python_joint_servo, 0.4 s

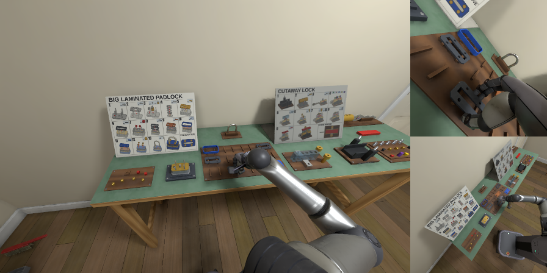R joints 142 121 45 131 -132 -79 41, 378 -383 21, 0 0 -100, 90 -43 0, 35, tips 13 15 104, 20 63 105, 5 63 105, -8 34 54. Torso joints 710. Base. Head -32 40. Camera 122 -48 543, 65 -41 -64, -53 -85 0
arm.servo_j([2.485, 2.118, 0.777, 2.281, -2.302, -1.385, 0.716])
arm.gripper.move(0.035)
arm.move_thumb(0.013, 0.015, 0.104)
arm.move_index(0.020, 0.063, 0.105)
arm.move_middle(0.005, 0.063, 0.105)
arm.move_ring(-0.008, 0.034, 0.054)
torso.move(0.710)
base.move(0.000, 0.000, 0.000)
head.move(-0.559, 0.697)

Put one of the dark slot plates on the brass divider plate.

arm.servo_j([2.598, 1.890, 0.700, 2.308, -2.213, -1.467, 0.929])
arm.gripper.move(0.020)
arm.move_thumb(0.015, 0.038, 0.098)
arm.move_index(0.019, 0.050, 0.103)
arm.move_middle(0.005, 0.051, 0.102)
arm.move_ring(-0.008, 0.034, 0.050)
torso.move(0.709)
head.move(-0.556, 0.697)
